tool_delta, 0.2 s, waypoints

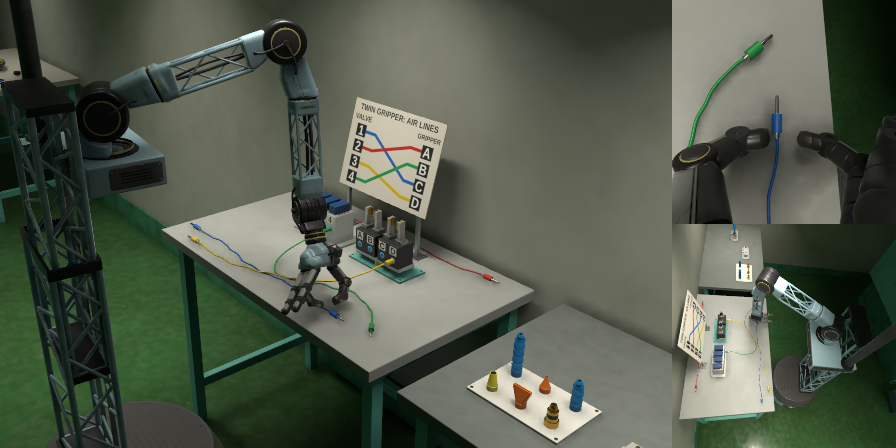R -22 1083 1853, 19 86 -47, -81 -13 -57, 32, tips 0 -29 158, 30 124 157, 0 26 160, -30 122 159. Base. Camera 1116, 0 41 91, 100 0 0

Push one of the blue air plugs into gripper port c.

R499500501500500499495t500502499i500500500m500498499r500503498 B500500500
